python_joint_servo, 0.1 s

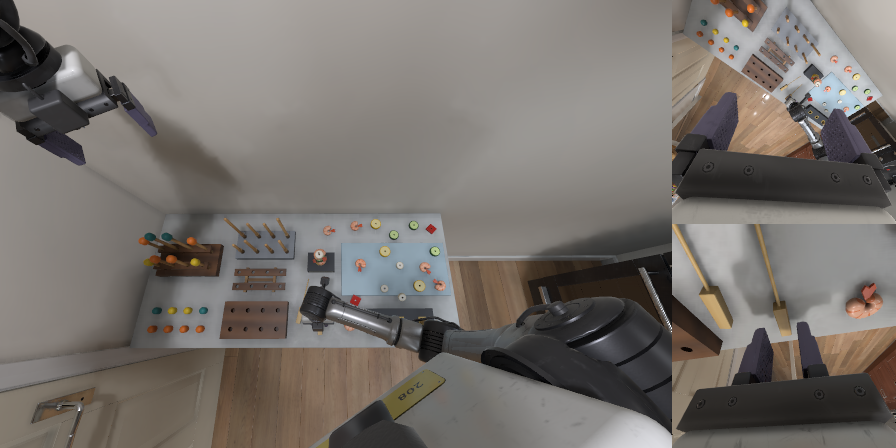R joints -5 0 -41 90 10 -91 -109, 232 20 63, -22 12 -97, -50 -87 0, 30. L joints 107 26 -92 79 -76 98 -127, 593 134 637, 0 0 -100, 0 -100 0, 94. Torso joints 741. Base. Head -30 69. Camera 208 -28 924, 31 -18 -93, -50 -86 0
right.servo_j([-0.093, 0.008, -0.724, 1.576, 0.180, -1.585, -1.898])
right.gripper.move(0.030)
left.servo_j([1.861, 0.459, -1.611, 1.374, -1.332, 1.708, -2.215])
left.gripper.move(0.094)
torso.move(0.741)
base.move(0.000, 0.000, 0.000)
head.move(-0.526, 1.200)

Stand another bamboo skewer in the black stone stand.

right.servo_j([-0.086, 0.002, -0.722, 1.566, 0.187, -1.587, -1.900])
